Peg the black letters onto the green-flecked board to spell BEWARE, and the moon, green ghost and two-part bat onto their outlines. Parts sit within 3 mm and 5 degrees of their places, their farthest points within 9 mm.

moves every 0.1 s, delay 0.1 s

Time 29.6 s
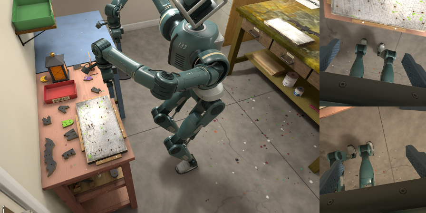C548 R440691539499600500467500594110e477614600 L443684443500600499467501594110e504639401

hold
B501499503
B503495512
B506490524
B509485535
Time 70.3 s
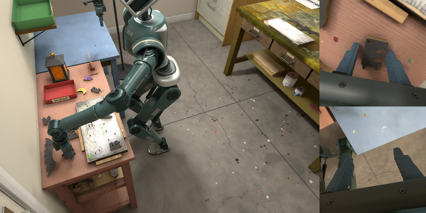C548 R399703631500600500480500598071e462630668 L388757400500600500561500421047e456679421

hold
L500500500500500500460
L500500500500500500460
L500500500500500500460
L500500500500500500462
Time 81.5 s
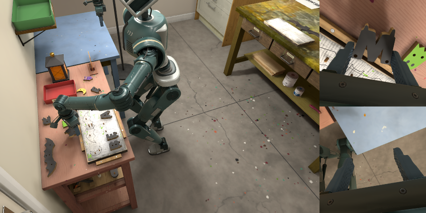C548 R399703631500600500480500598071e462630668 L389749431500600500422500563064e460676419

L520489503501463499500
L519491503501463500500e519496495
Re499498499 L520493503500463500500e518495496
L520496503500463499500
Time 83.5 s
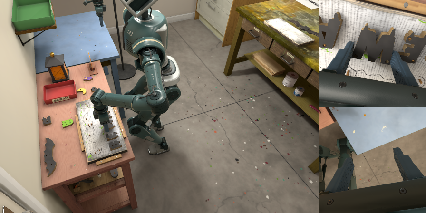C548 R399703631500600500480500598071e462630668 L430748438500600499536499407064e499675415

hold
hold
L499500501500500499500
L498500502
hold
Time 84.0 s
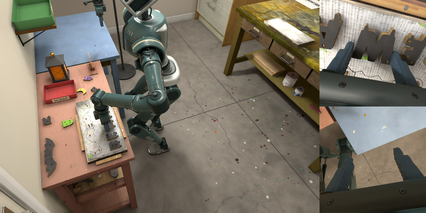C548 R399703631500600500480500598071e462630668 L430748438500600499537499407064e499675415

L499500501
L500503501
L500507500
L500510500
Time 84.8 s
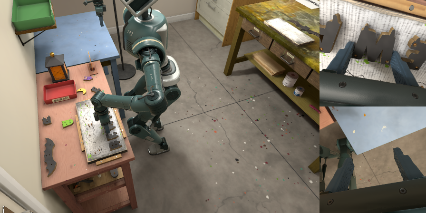C548 R399703632500600500480500598071e462630668 L430752438500600499537499407064e497676415

L499502499500500500500
hold
hold
hold
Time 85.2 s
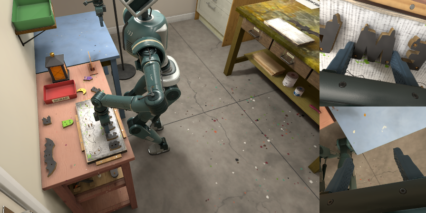C548 R399703631500600500480500598071e462630668 L429752438500600498537499407064e497676415

hold
L500501500501500499510
hold
L500501500500500500500
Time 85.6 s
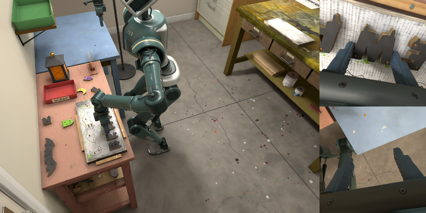C548 R399703631500600500480500598071e462630668 L429752438500600499537499407064e497676415

hold
hold
L501493501
L501482502500500499504
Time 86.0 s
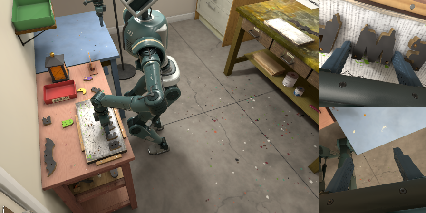C548 R399703631500600500480500598071e462630668 L429752438500600499537499407074e497676415

L491479504
L474484505499500501500
L458488507499499504500
L448490509498499505500
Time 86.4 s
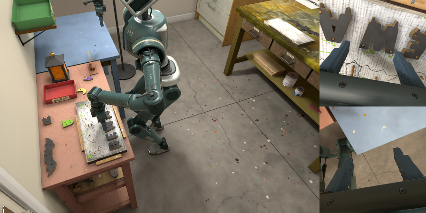C548 R399703631500600500480500598071e462630668 L424745439500600498537498407078e493675415

L444492510498499505500
L442494510498499506500e449498506
L442497509498499506500e452496509
L442498509498499506500
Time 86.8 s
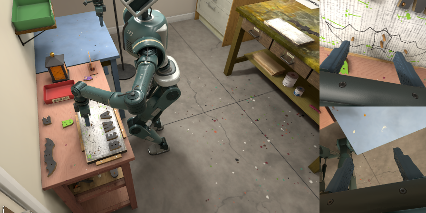C548 R399703631500600500480500598071e462630668 L401741443493600495539499408078e472676416

L442500510498499506500
L442502510497499506500
L443506509497499506500
L444511509498499507500
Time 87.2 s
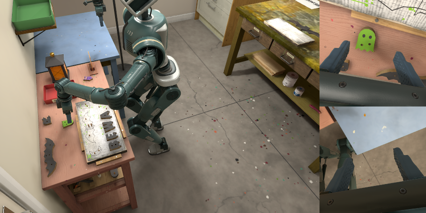C548 R399703631500600500480500598071e462630668 L375741447485598492541499409078e452676423

L447515509498499506500
L451519508498500506500
L460518506498500505500
L473515503
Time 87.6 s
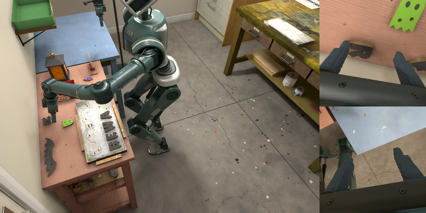C548 R399703631500600500480500598071e462630668 L352747452477597489542500409078e435680435

L485509501499500502500
hold
L499501499500500501500
hold
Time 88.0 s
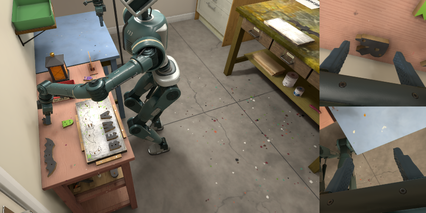C548 R399703631500600500480500598071e462630668 L344751453474596488542500409078e429683441

hold
L500504501
L498509501
L498513501500500501500
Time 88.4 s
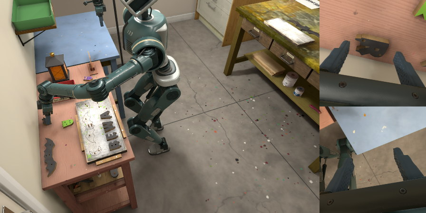C548 R399703631500600500480500598071e462630668 L344752453474596488542500409078e429684441

L499513501
L500509500
hold
L500501500
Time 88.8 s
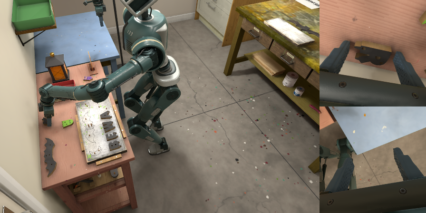C548 R399703631500600500480500598071e462630668 L344756453473595488542500409078e429686442

L500500500500500500460
L500500500500500500460
L500500500500500500460
L500500500500500500460
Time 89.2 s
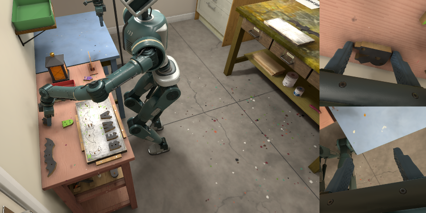C548 R399703631500600500480500598071e462630668 L344757453473595488542500409064e429686442

L500500500500500500460
L500500500500500500490
L500500500500500500490
L500500500500500500490
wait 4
L500491500
L502481501500501500500
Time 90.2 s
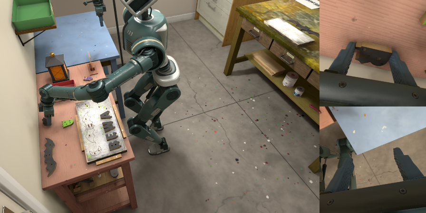C548 R399703631500600500480500598071e462630668 L344757453473595488542500409060e429686442

L512478503500507498500
L525482506500515496500e516485481
L538482508500523496500
L548482511500528495500
